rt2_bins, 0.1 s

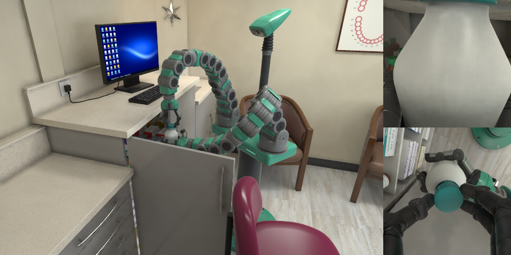R 625 -6 1069, -3 -1 -100, -87 49 2, 30, tips 0 -23 145, 12 23 147, -12 24 147. L 649 -43 974, 56 -83 1, -83 -56 2, 23, tips 0 27 143, 12 -13 144, -12 -13 144. Camera 1219 1160 1641, -48 -77 -41, -85 53 0

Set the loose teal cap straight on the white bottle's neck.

0 128 128 128 128 128 128 226 128 128 128 128 128 128 128 128 128 128 128 128 128 128 128 240 128 128 128 128 128 128 128 128 128
